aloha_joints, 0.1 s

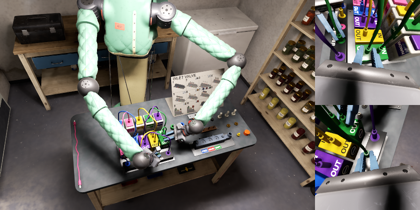R joints 67 -4 -89 41 -62 80 -103, 808 267 56, -55 45 -71, 64 77 -1, 13. L joints 56 65 -85 99 -48 43 -86, 701 310 88, 7 -81 -59, -100 -9 0, 23. Torso joints 863. Base. Camera 1397 199 1210, -65 3 -76, -4 100 8
[0.976, 1.133, -1.479, 1.720, -0.842, 0.754, -1.505, 0.21, 1.164, -0.077, -1.561, 0.720, -1.080, 1.397, -1.795, 0.12, 0.863, 0.000, 0.000, 0.000]

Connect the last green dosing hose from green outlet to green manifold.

[0.973, 1.132, -1.479, 1.719, -0.840, 0.754, -1.508, 0.25, 1.164, -0.078, -1.560, 0.719, -1.077, 1.406, -1.794, 0.21, 0.863, 0.000, 0.000, 0.000]
